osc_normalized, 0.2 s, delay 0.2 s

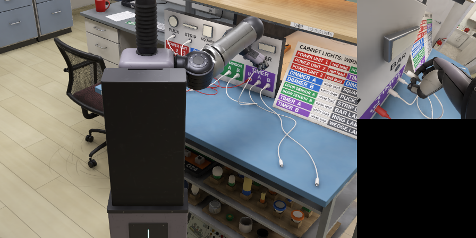R 534 -470 1002, 35 -29 -89, -65 -76 0, 1, tips 16 29 90, 15 47 92, 6 38 52, -8 36 47. Base. Camera -1185 -74 1796, 85 -2 -52, -2 -100 1

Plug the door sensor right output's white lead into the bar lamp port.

[-0.002, 0.002, 0.000, 0.000, 0.000, 0.000, 1.00, -0.009, -0.031, 0.022, -0.009, 0.028, 0.022, 0.000, 0.006, -0.006, 0.000, 0.006, -0.006, 0.000, 0.000, 0.000]
